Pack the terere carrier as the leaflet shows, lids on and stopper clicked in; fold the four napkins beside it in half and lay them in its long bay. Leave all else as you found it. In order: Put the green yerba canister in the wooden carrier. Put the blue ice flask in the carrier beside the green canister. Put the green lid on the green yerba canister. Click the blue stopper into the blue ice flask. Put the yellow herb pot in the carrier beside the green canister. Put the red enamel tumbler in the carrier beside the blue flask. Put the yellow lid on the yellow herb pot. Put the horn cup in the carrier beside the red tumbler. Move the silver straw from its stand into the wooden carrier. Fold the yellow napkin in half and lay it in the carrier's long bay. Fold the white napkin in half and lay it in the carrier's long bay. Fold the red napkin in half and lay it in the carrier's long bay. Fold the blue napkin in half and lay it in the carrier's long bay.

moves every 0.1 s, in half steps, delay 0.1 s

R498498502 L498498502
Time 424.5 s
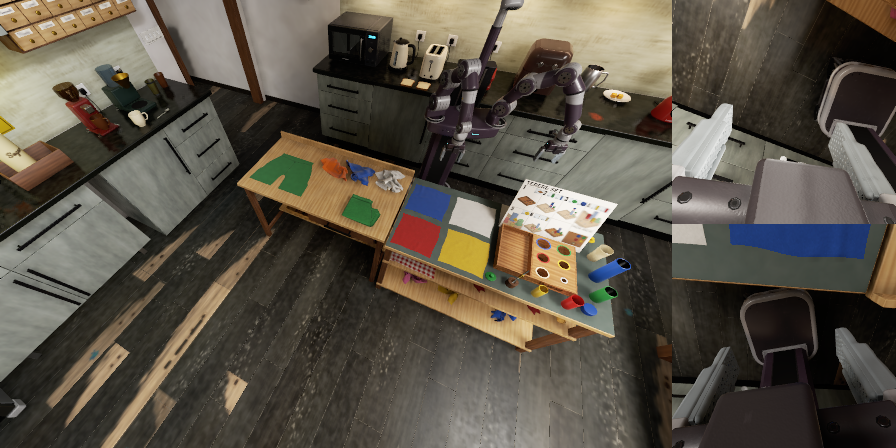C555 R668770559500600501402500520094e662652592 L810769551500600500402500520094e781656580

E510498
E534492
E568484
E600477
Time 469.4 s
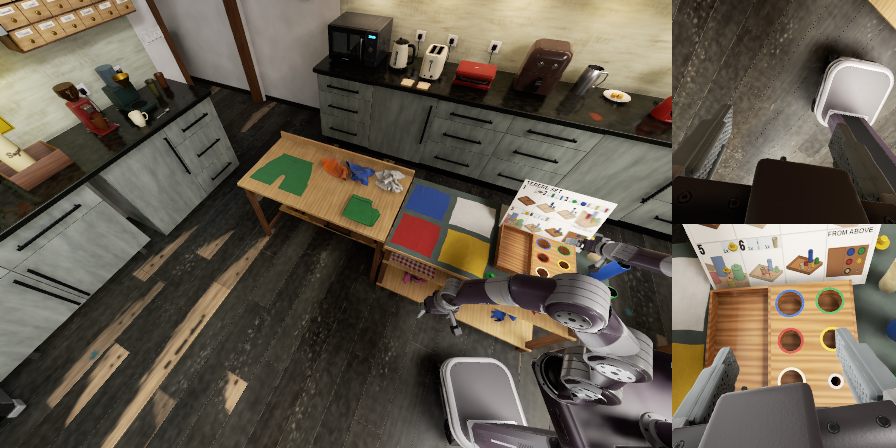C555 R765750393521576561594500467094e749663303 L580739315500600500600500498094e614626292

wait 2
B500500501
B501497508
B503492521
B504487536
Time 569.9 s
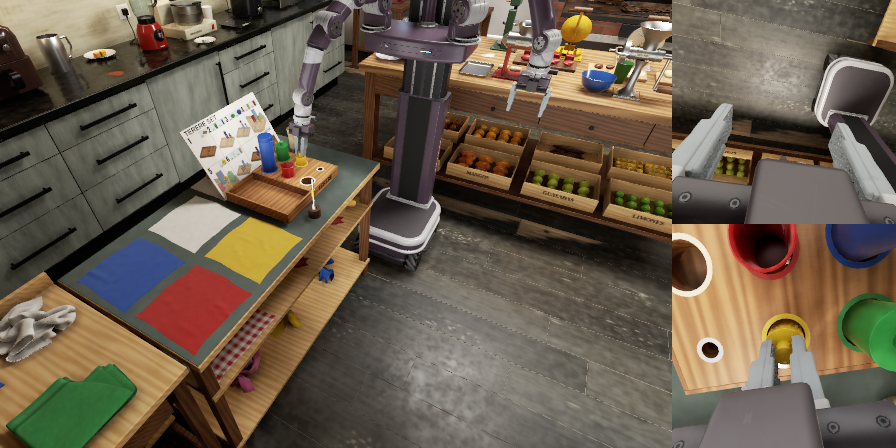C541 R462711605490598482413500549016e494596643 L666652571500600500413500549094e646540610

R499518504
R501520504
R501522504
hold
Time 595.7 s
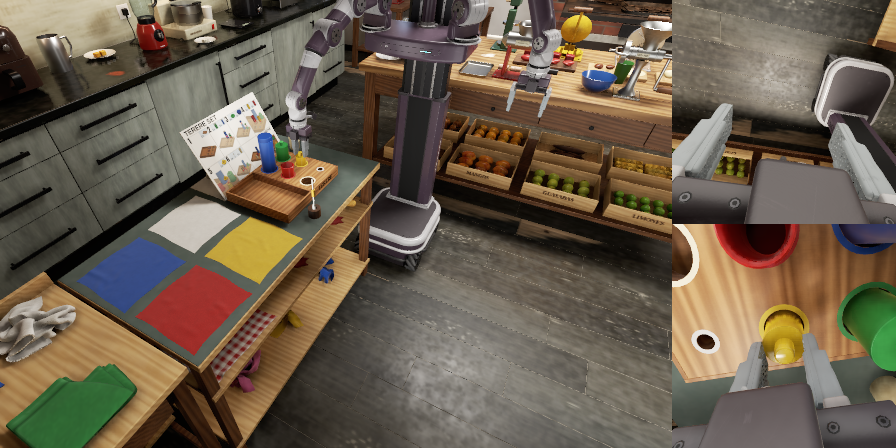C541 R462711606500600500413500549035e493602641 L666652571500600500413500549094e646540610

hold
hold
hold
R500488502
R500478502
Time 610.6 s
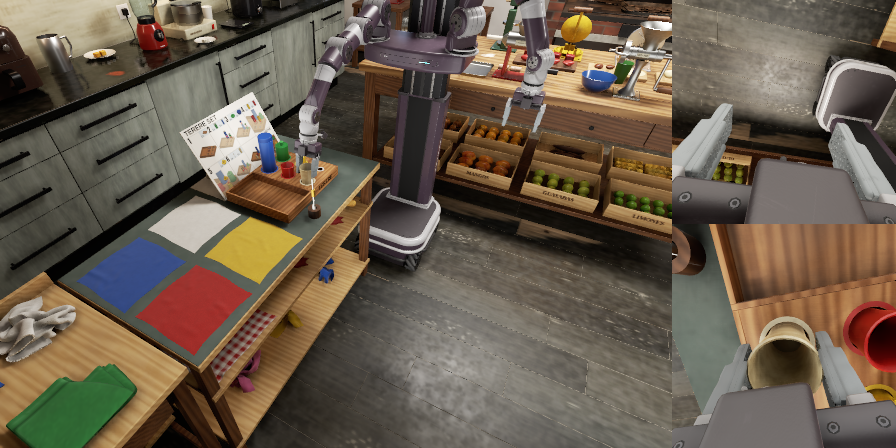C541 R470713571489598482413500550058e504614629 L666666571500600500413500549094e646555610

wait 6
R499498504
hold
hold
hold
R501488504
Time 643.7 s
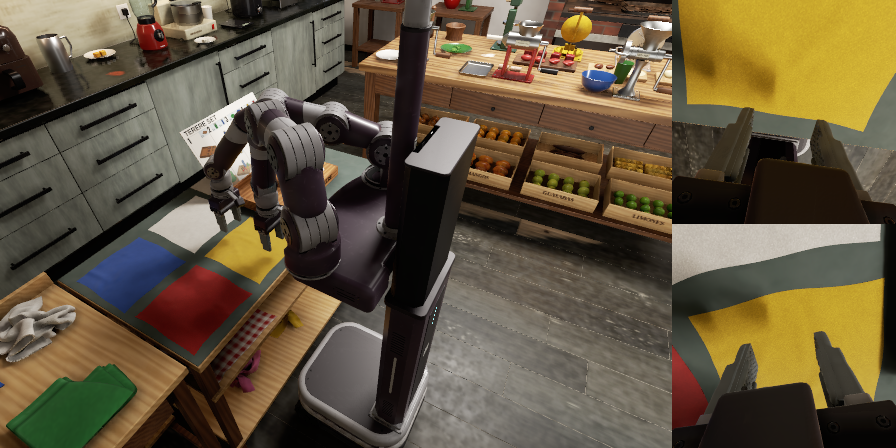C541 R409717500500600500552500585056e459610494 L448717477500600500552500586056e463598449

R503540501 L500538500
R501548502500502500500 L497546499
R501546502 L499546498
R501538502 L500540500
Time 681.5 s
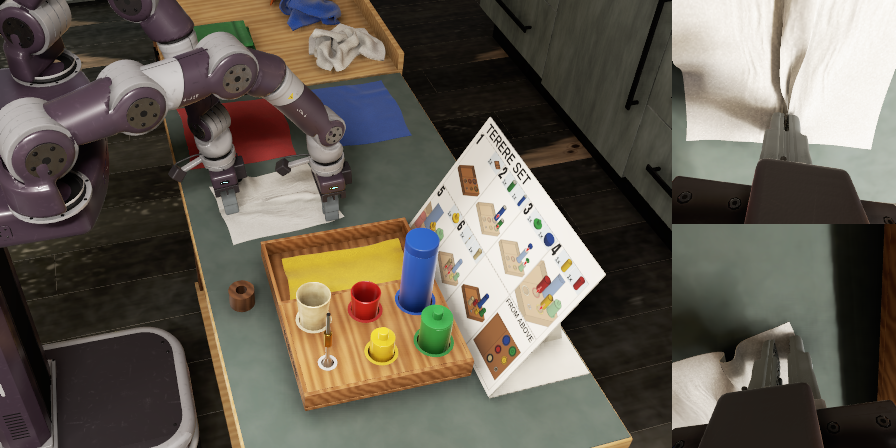C543 R501789562507600502526500403012e457681535 L450787565512599503526500404002e417666569

R502504471
R502504471
R502504471
R501500473
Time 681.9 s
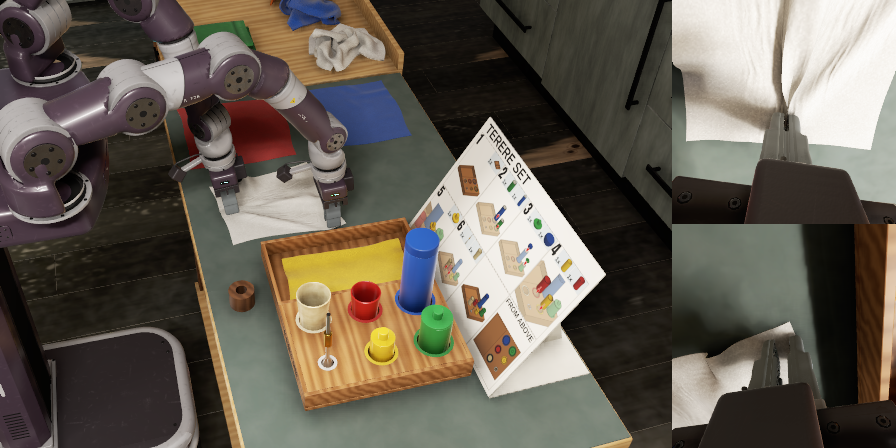C543 R502789557507600502526500403012e458680533 L450787565512599503526499404002e417666569

R500496477
R500482485
R497466497498500499539
R492462512
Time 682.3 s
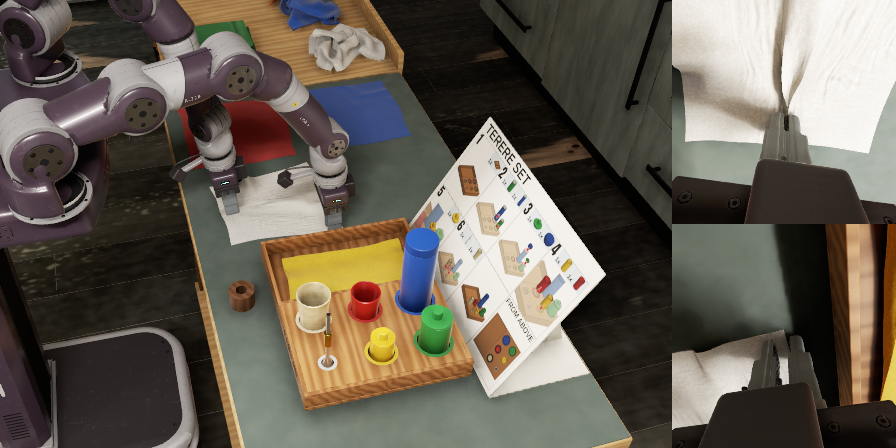C543 R503788553506600502526500403013e459677530 L450787565512599503526500404002e417666569

R487466523500500500500
R485474533
R482480541
R481484545499500502500
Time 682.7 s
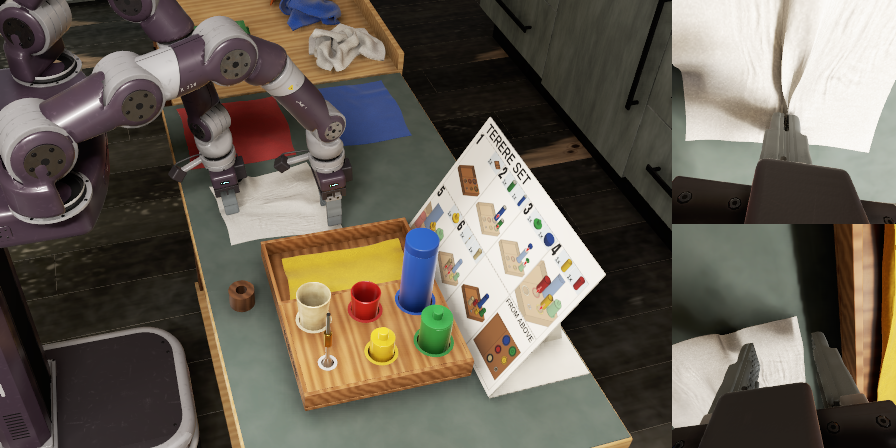C543 R501781557507600502526500403052e456672533 L450787565512599503526500404002e417666569

R479482544
R479482544
R481482545
R481484545
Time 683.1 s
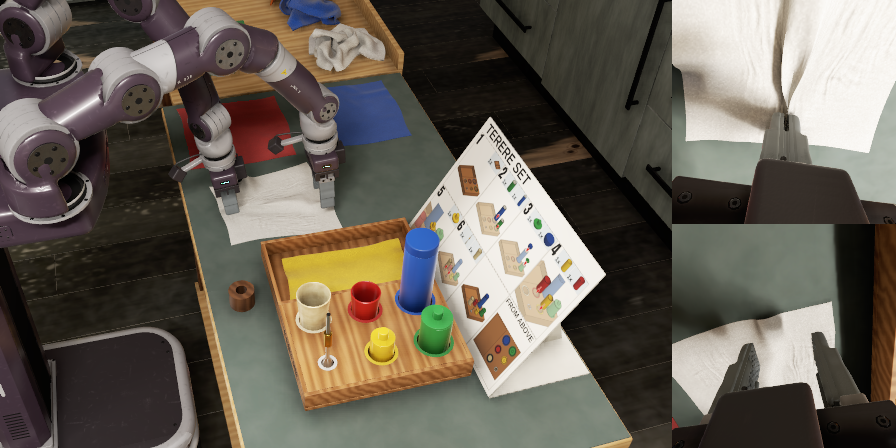C543 R497778567506600501526500403052e453671538 L450787565512599503526500404002e417666569

R482484543499500502500
R484486535
R487490525
R492494512
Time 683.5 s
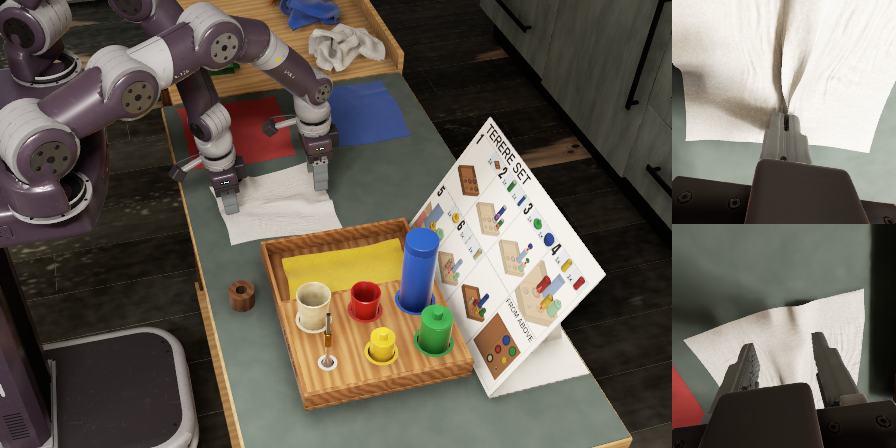C543 R494775575505600501526499403052e450671542 L450787565512599503526500404002e417666569

hold
hold
hold
hold
R498506499500498500500
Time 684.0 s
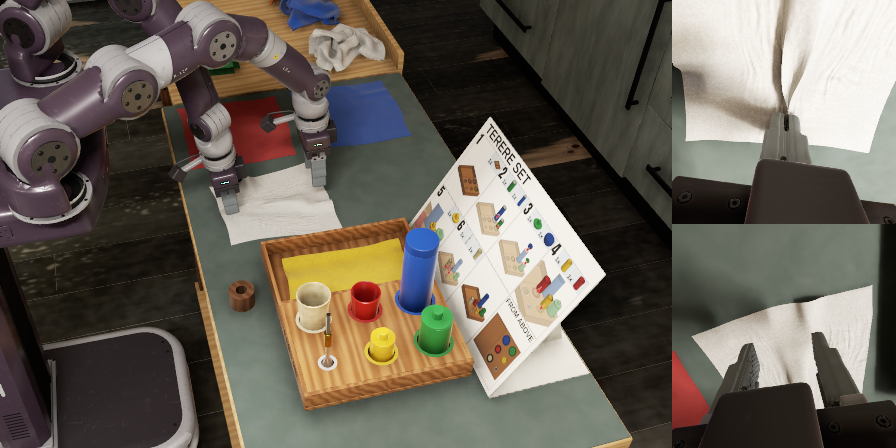C543 R493774577505600501526500403052e449671543 L450787565512599503526500404002e417666569

R496518499
R496530499500496500500
R496536499
R494538498500496500500
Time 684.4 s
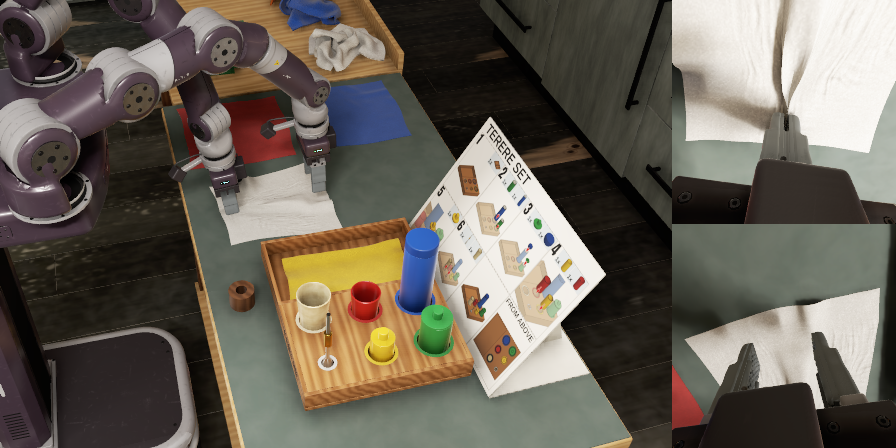C543 R493779577505600501528500404052e450674543 L450787565512599503526500404002e417666569

R494536498500496500500
R496528499
R498522499502498499500
R499518498
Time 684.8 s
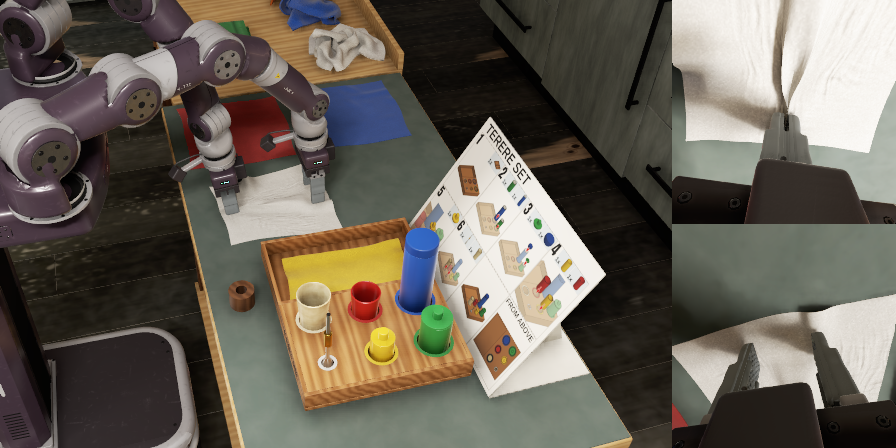C543 R492786577505600501530500405052e450681544 L450787565512599503526500404002e417666569

R499516498
R498510499
R498506499
hold
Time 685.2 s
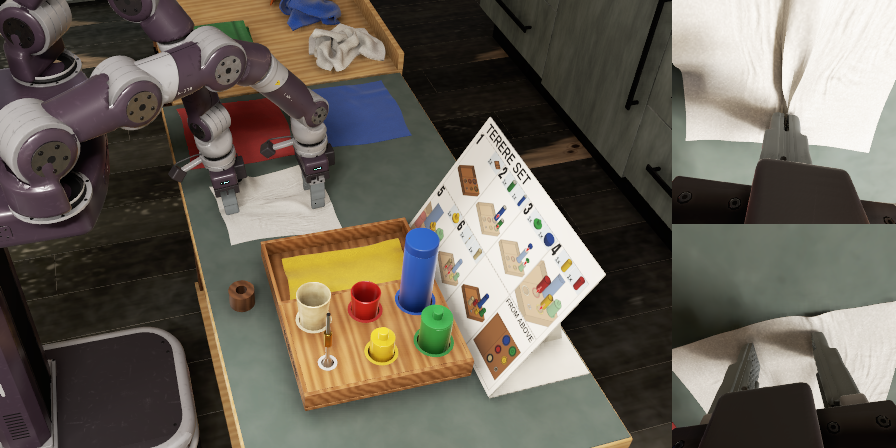C543 R492789577505600502530500405052e450683544 L450787565512599503526500404002e417666569

R498504499500500500500
hold
hold
R498504499500500500490
R498504499500500500490
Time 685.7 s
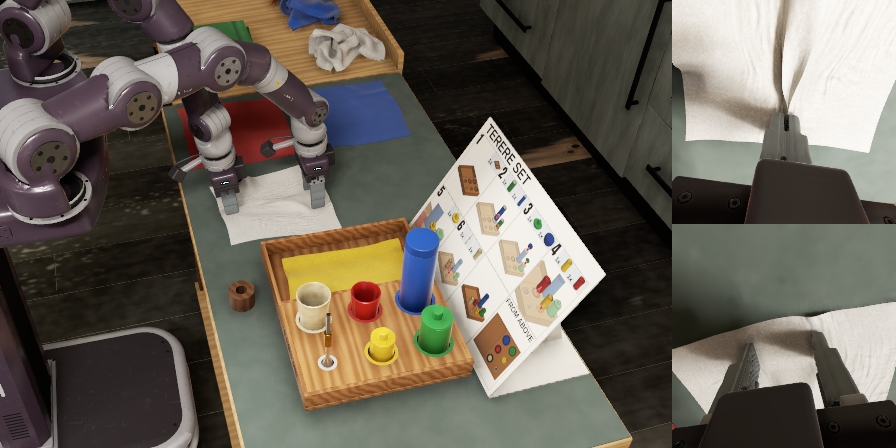C543 R492789577505600501530500405052e450684544 L450787565512599503526500404002e417666569

hold
R499504498500500500503
R498504499500500500494
R498504499500500500490
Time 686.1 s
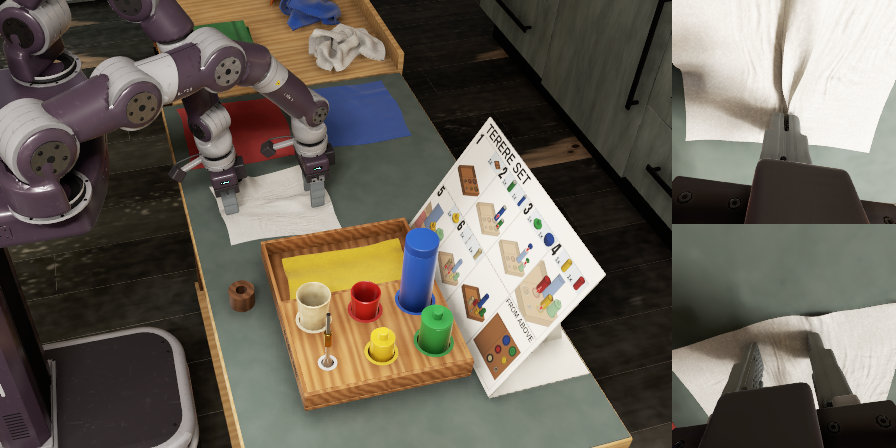C543 R492789577505600501531500405045e450684544 L450787565512599503526500404002e417666569

hold
R497504497500500500503
R497504497501500498494
R497504497501500498490
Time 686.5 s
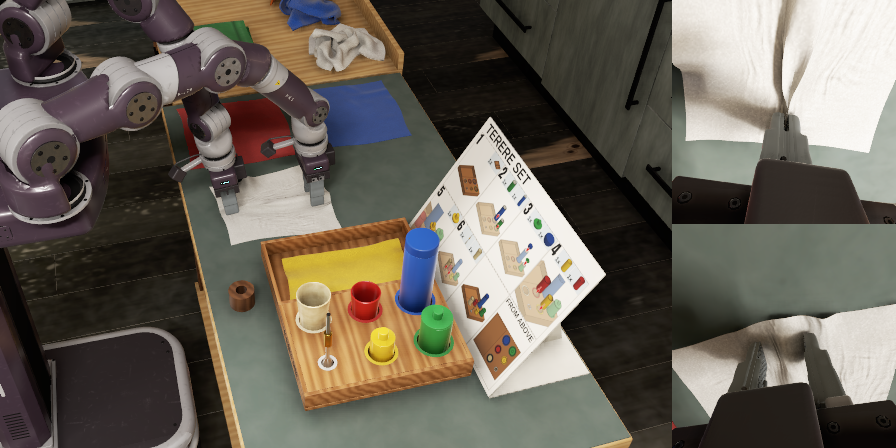C543 R492789577505600501530500405038e450684544 L450787565512599503526500404002e417666569

R497504497500500500500
R498504499500500500503
hold
hold
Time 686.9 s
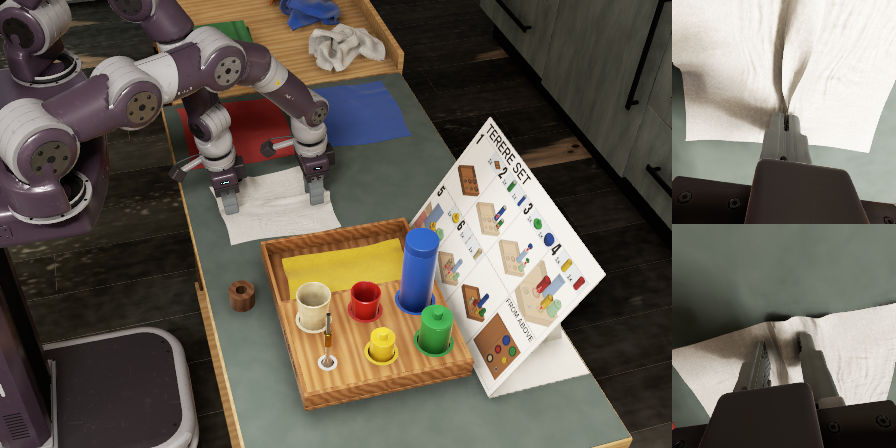C543 R492789577505600501531500405031e450684544 L450787565512599503526500404002e417666569

R497504497500500500490
R497504497500500500490
hold
hold
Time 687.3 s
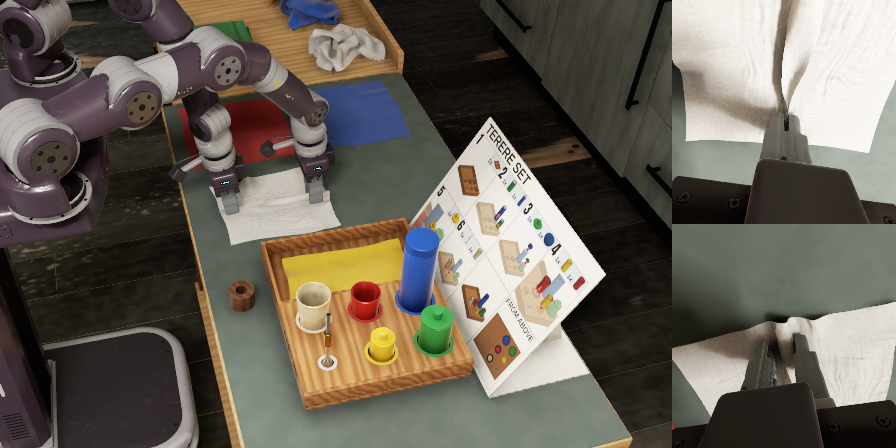C543 R492789577505600501531500405021e450684544 L450787565512599503526500404002e417666569

R498504499500500500492
hold
hold
hold
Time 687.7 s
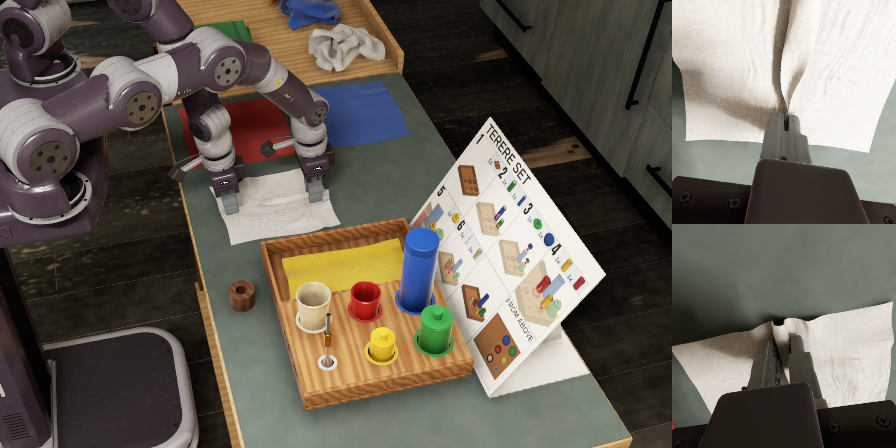C543 R492789577505600501531500405014e450684544 L450787565512599503526500404002e417666569

R499504498500500500493
R499504498500500500493
R497504497500500500495
R496504499500500500495
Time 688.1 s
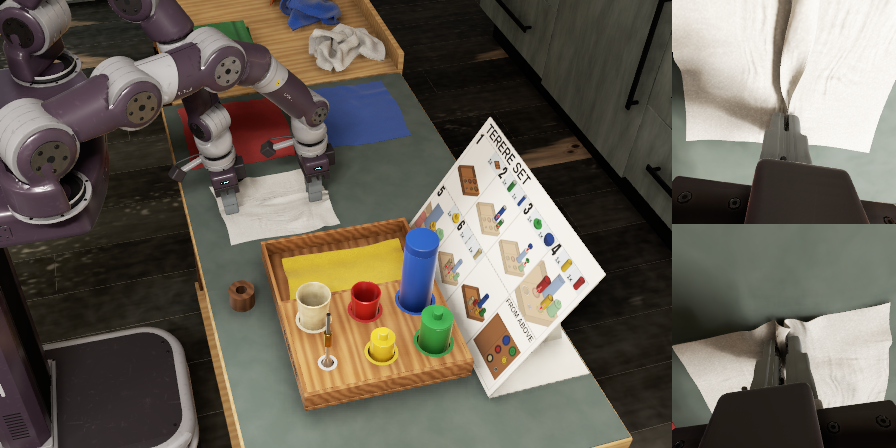C543 R492789577505600501531500405008e450684544 L450787565512599503526500404002e417666569

hold
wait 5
R497502497
R497500497 L498498499
R499496498 L498496499
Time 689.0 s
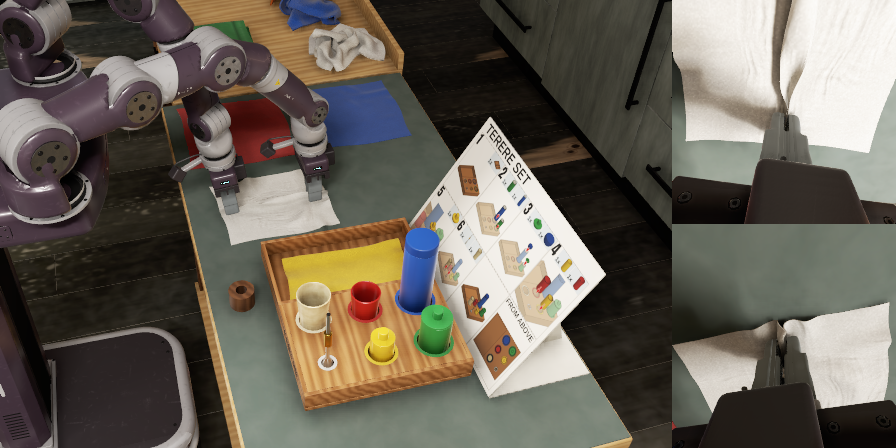C543 R492789577505600502531500405007e450684544 L450787565512599503526500404002e417666569

R499490498 L499492498
R498482499 L499486498
R498474499 L500480500
R501464498501500498500 L502470499
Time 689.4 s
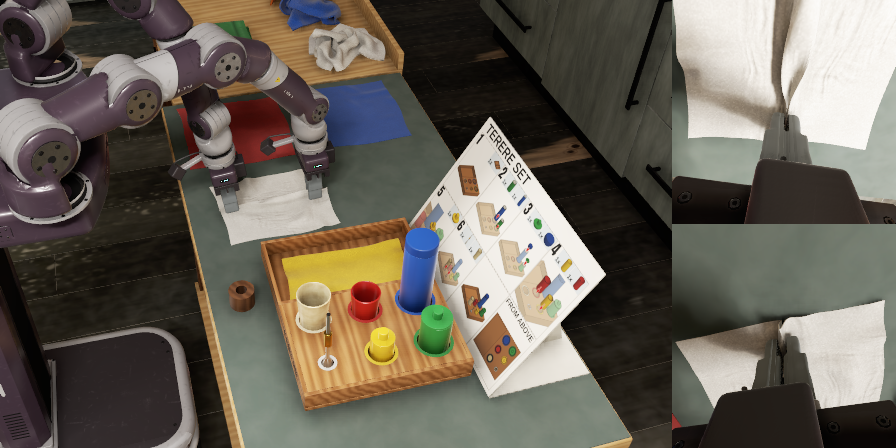C543 R492787577505600502531500405007e450682544 L450785565512599503526500403002e417665569

R502458499 L502462499
R502454499501500498500 L501456496
R503452497 L503454497
R505450495501502498500 L505452495500500500500
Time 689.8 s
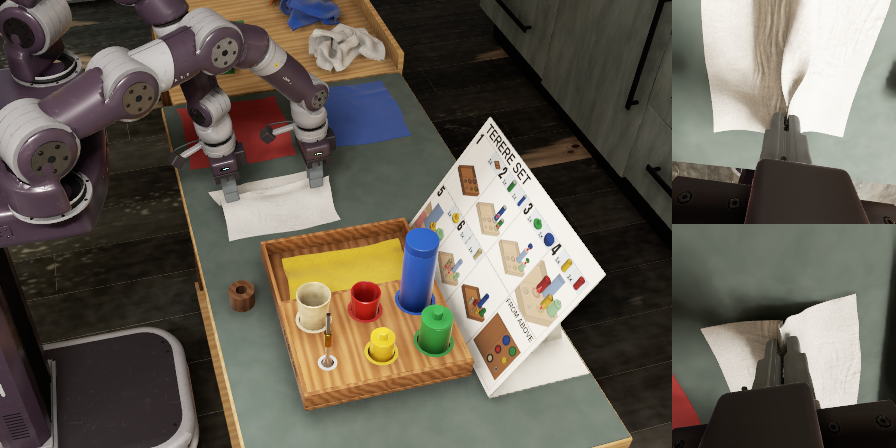C543 R493778577506600502531500405007e450675543 L451777564512599503526499404002e415658570

R507448496501502498500 L505452495498500499500
R508448494501502498500 L508450494
R507448491501502496500 L508448492498498499500
R508446492 L508446492496498499500
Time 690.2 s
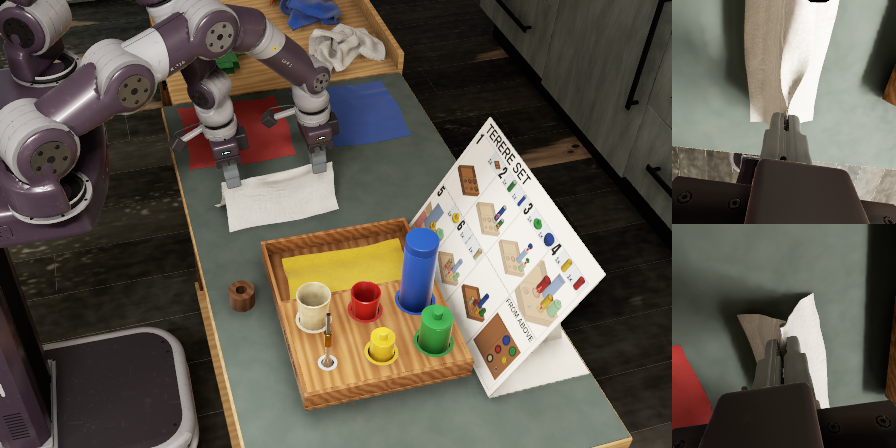C543 R495767576508600503529500404007e449666541 L453767563513599502526498404002e412650570

R508446494499502498500 L508446492
R508446494499502498500 L508448492498500501500
R506448493501502496500 L508450494498498501500
R506456493 L508458494496498499500
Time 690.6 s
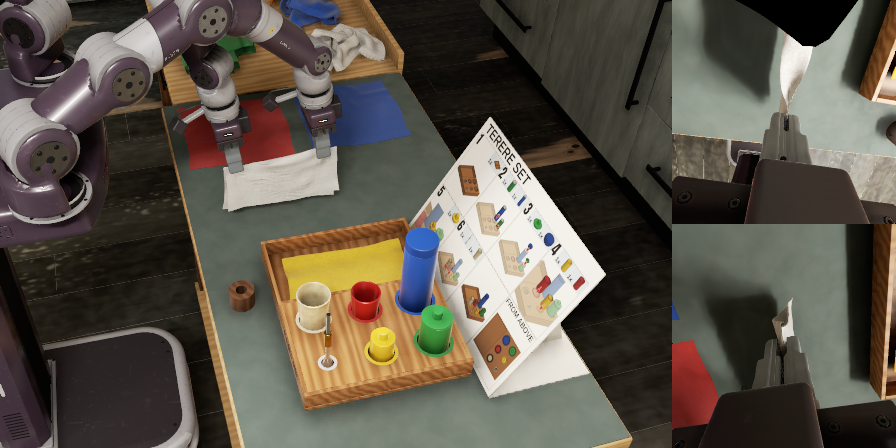C543 R497756574511599503528500404007e447658539 L455755562513599499527496404002e408643572

R504468495 L504470495
R501484496 L501484498
hold
hold
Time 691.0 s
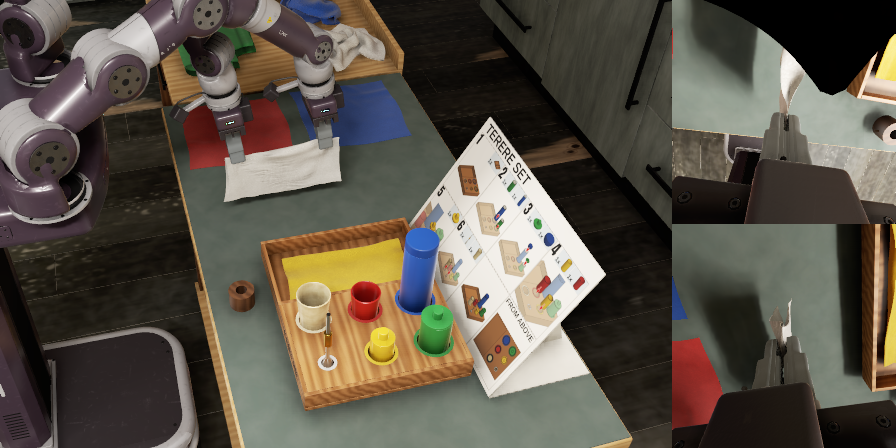C543 R498751574512599503528500404007e446654537 L455750561514599498528494404002e406639573

R498498499
hold
hold
hold
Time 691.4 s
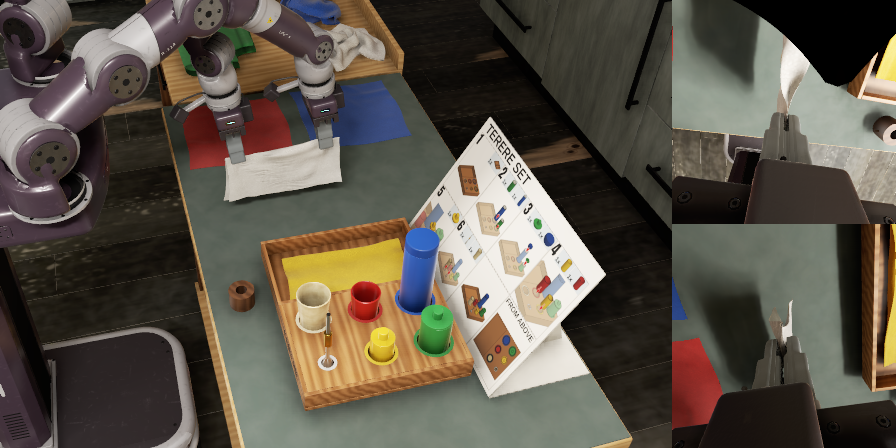C543 R498751574511599503528500404007e446654537 L456750561513599498528495404002e406639573

hold
hold
hold
hold
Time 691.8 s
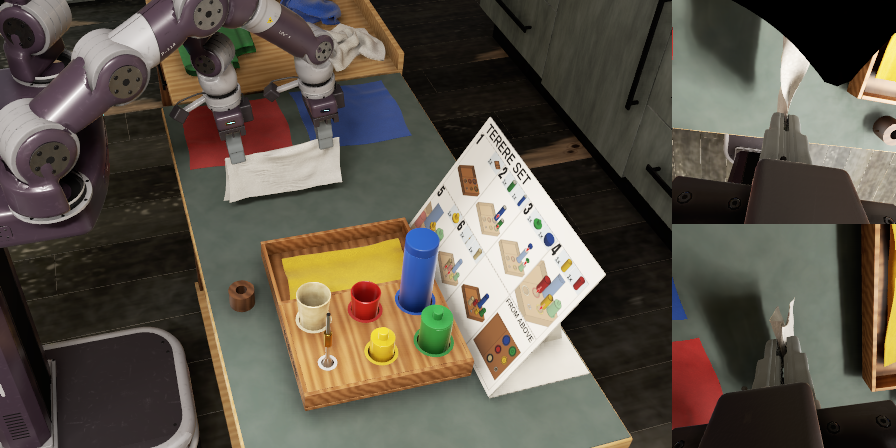C543 R498751574511599503528500404007e446654537 L456750561513599498528495404002e406639573

hold
hold
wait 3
R505498489499500498500 L506498487496500499500
R515496477495500496500 L515498475492500498500
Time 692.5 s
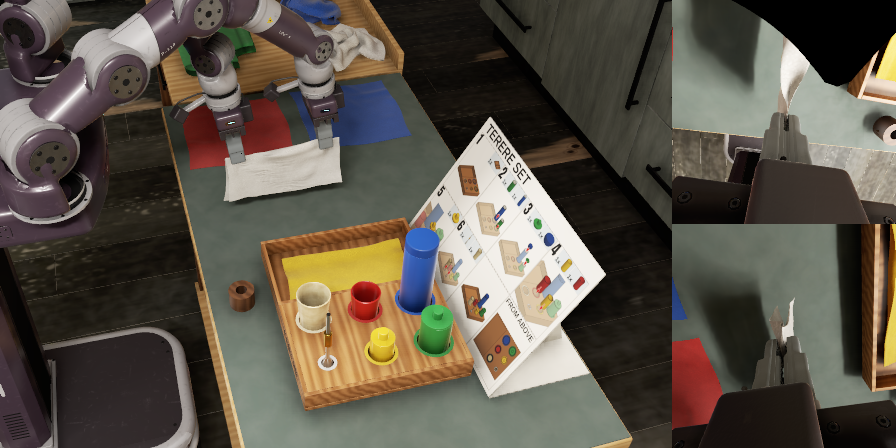C543 R498751573512599503528500404007e446654537 L456750561513599498528494404002e406639573

R525496463491500495500 L525496461488500497500
R531496455489498495500 L532496453487498494500
R533496449487498494500 L533496449485498494500
R535494449487500494500 L533494447483500493500
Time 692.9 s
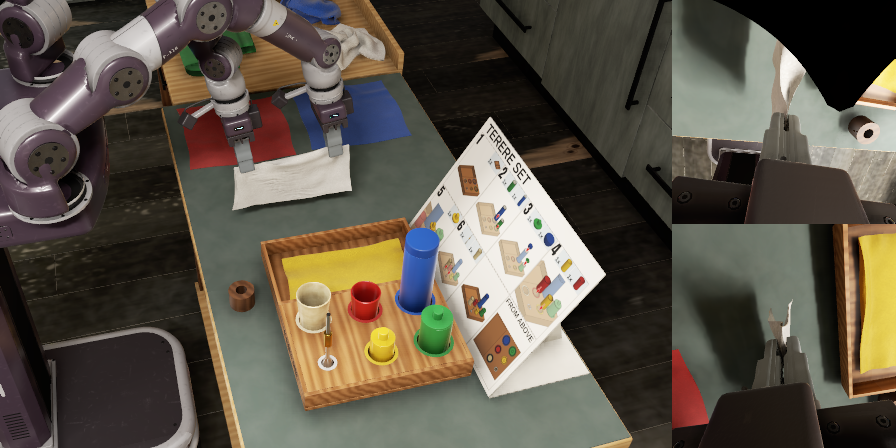C543 R504750565515599497529493404007e448654535 L462750553516598491528486405002e408641571

R534494451487500494500 L535494448483500495500
R535494449487498494500 L535496448483498495500
R535494449487498494500 L535496448481498493500
R533496449487500494500 L533494447481500493500
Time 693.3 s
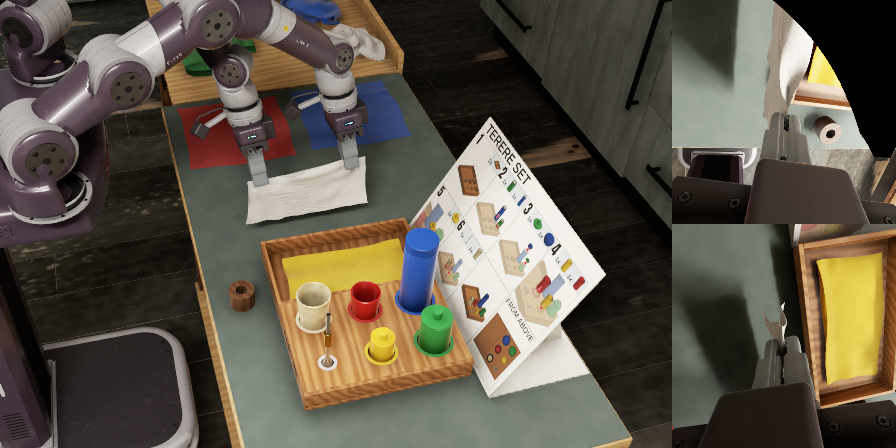C543 R512750555518598488529483406007e451656532 L469750542519596479529474408002e411644568

R528498452487500494500 L531494448483500493500
R527498454488500492500 L528496452485500494500
R525498453488500492500 L525500453485500494500
R525500453485500494500 L525500453485500494500
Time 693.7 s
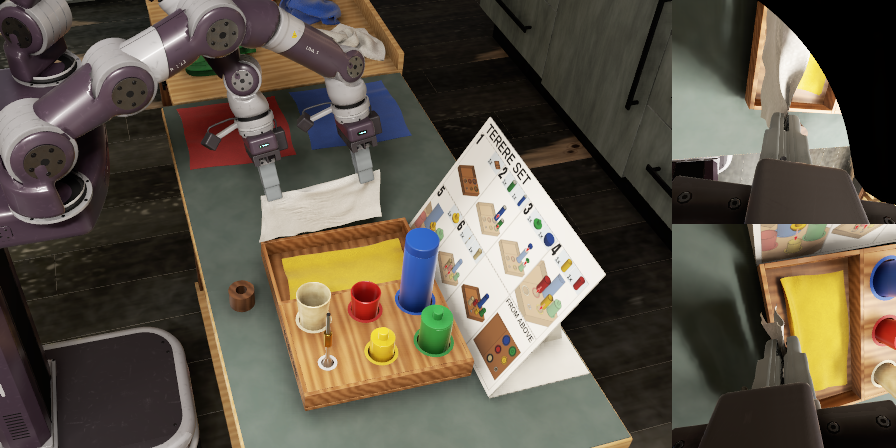C543 R518750544522595480528474408007e453657529 L476749532523592469527463411002e414649566

R525500455485500494500 L524500453483500493500
R525500455485500494500 L524500453483500493500
R523500454487500494500 L525498453485498494500
R523498454487500494500 L523498454485498496500
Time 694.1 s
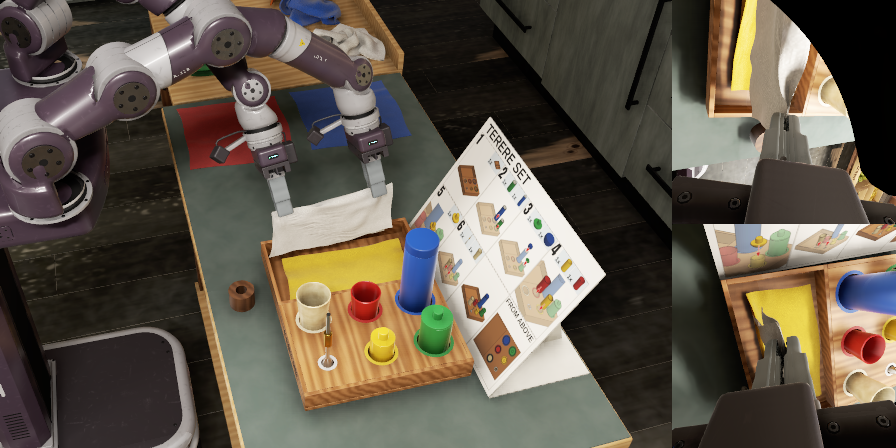C543 R524750535526592470528464411007e456660526 L482750522527587460526453416002e416654564

R523498454486498492500 L523498454485500494500
R522500456487498494500 L522500456485500494500
R517504461491500495500 L517504461489500495500
R513506466495502496500 L513506466
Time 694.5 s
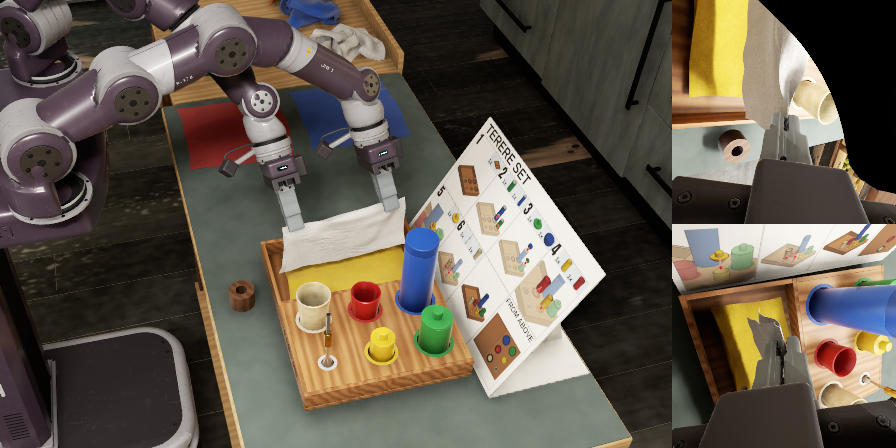C543 R529751525529588463527455415007e458662524 L487750512530582452525444421002e418660561

R509508469497500497500 L510508470496500499500
R507510473 L508510471
R507510475 L506510472
R505512474 L505510474
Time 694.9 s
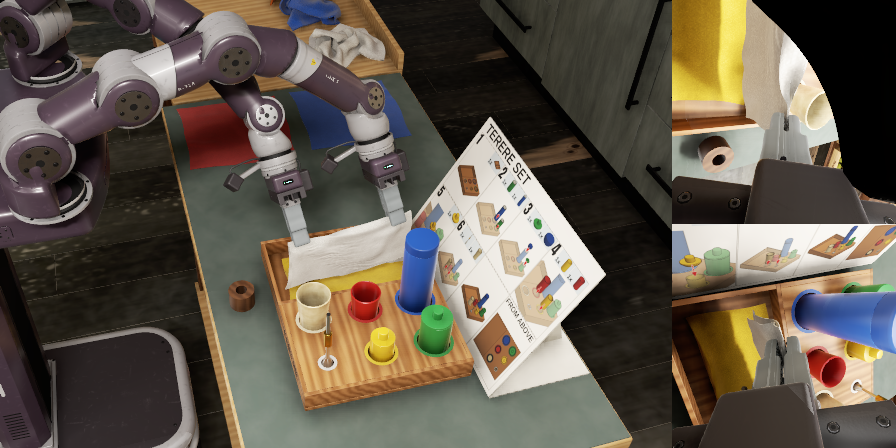C543 R532753519530587461526453416007e460664521 L490753505530581450524443422002e421665558

R505512474 L504512476
R504510476 L504510476
R503508480 L503510480
R503508482 L503510482
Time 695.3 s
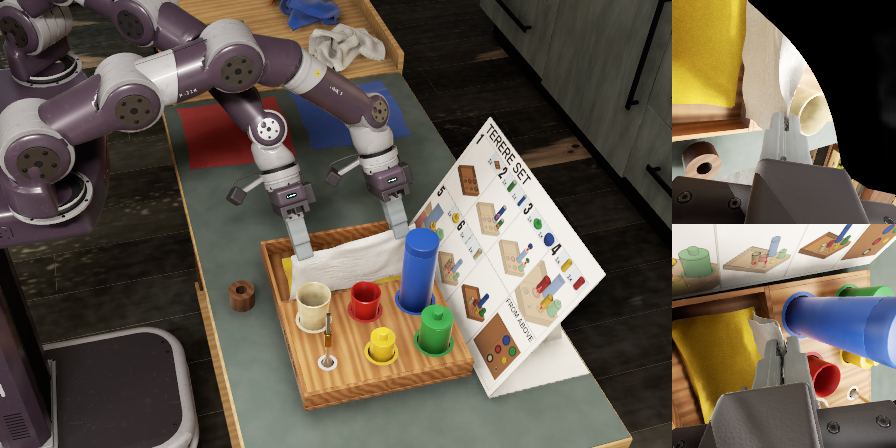C543 R533756513530587461526453416007e461666518 L491756500530581450524443422002e423668554

R503508482 L505508483
R503508482 L503508482
R502508484 L502508486
R501506488 L501506490
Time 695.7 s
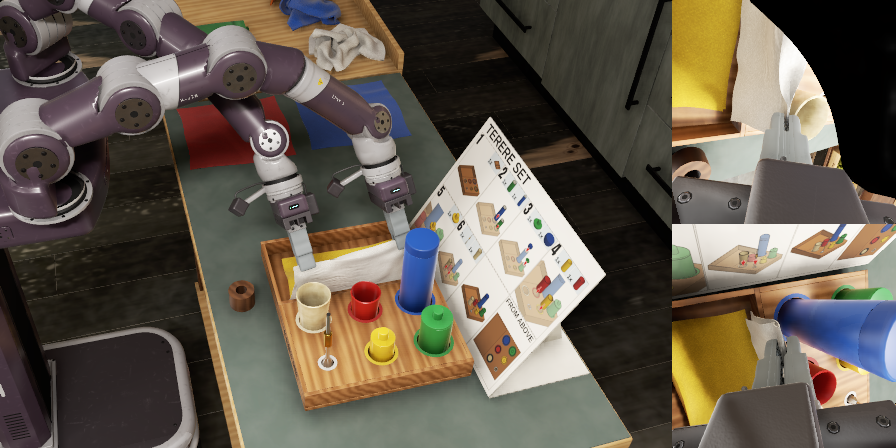C543 R534758509530587461526453416007e462667516 L492758496530581450524443422002e424672552

R500504494 L502502494
R498502499 L498502499
R496504505 L497502503
R495506509 L495506509
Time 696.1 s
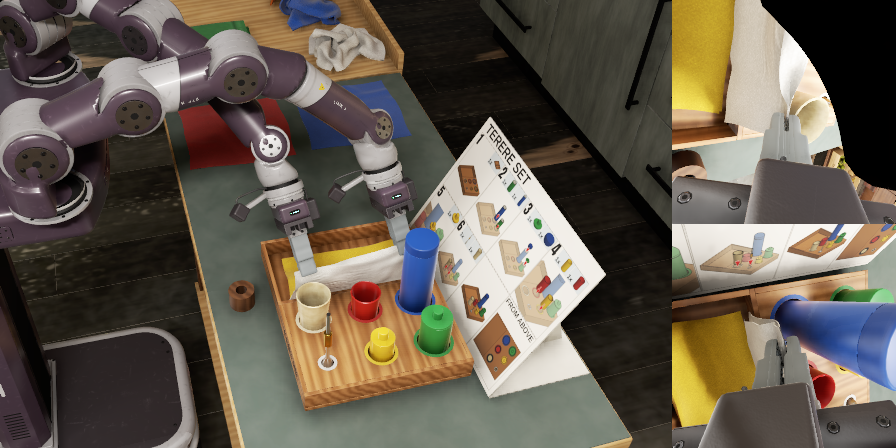C543 R535760508530587461526453416007e463668515 L493759495530581450524443422002e425673551

R494508513 L494510513
R493510517 L493512517
R492514521 L492514521
R492516523 L492516523
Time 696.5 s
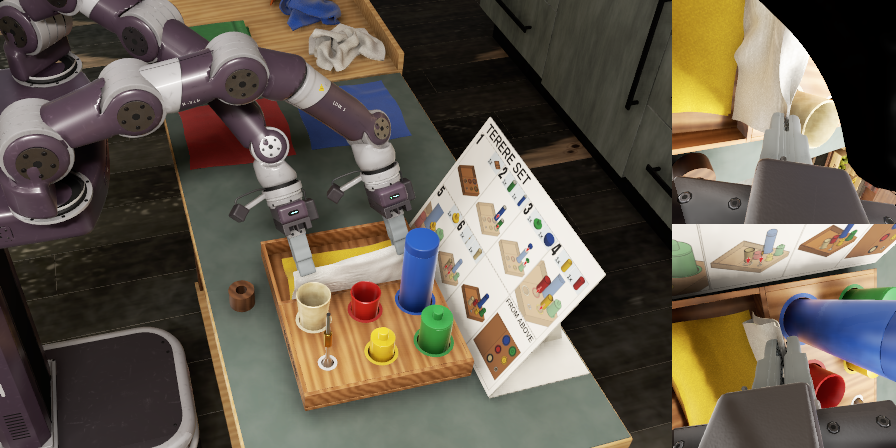C543 R534762511530587461526453416007e463670517 L492762498530581450524443422002e424674552

R489518524 L491518525
R489520526 L491520526
R489520526 L490520528
R489522526 L490520528
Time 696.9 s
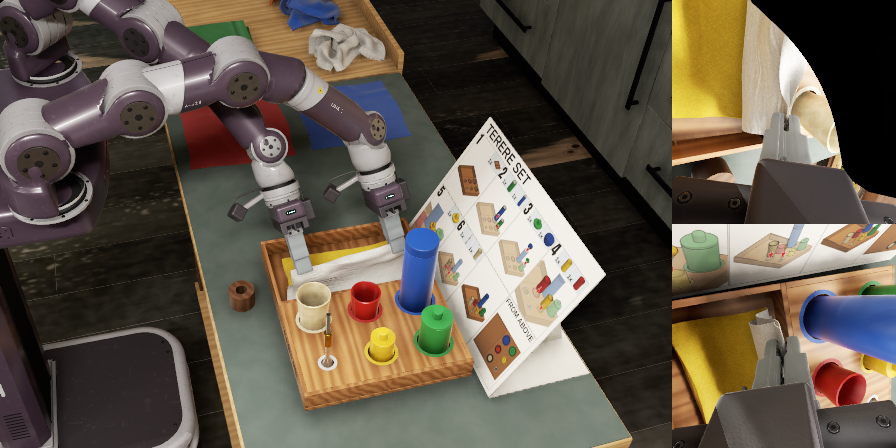C543 R532767516530587461526453416007e463673520 L490766503530581450524443422002e424677554

R490520528 L489522526
R490520528 L489522526
R491520526 L491520526
R489520526 L491518526
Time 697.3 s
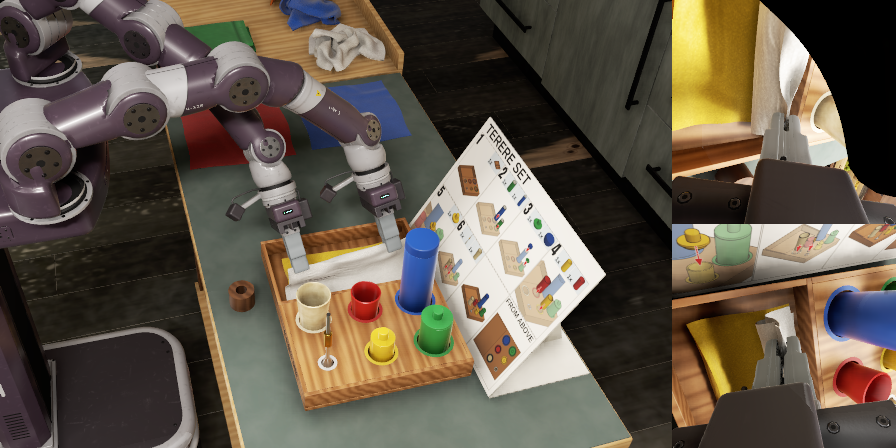C543 R531772521530587461526453416007e462678523 L489771508530581450524443422002e423679558

R489518524 L491518525
R489518524 L491518525
R491516525 L491518525
R491516525 L491518525
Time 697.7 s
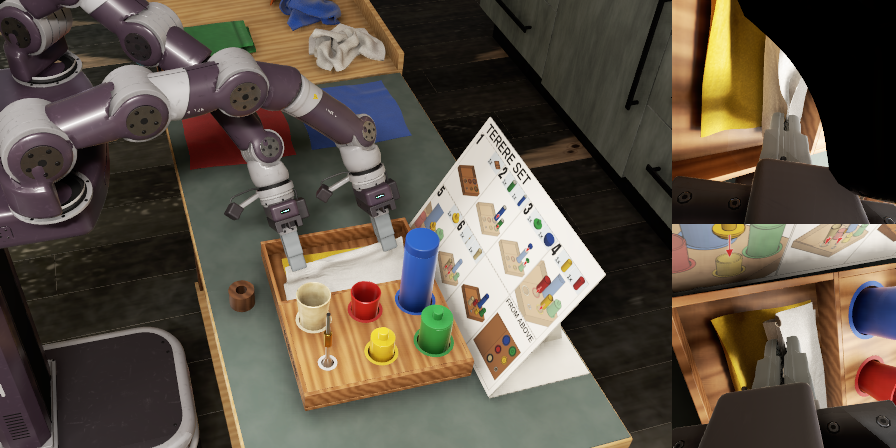C543 R529776527531587461526453416007e461683526 L487776513530581450524443422002e422682560

R491518525 L489518526
R489518524 L491516525
R491512518 L493514519
R494508513 L494510515
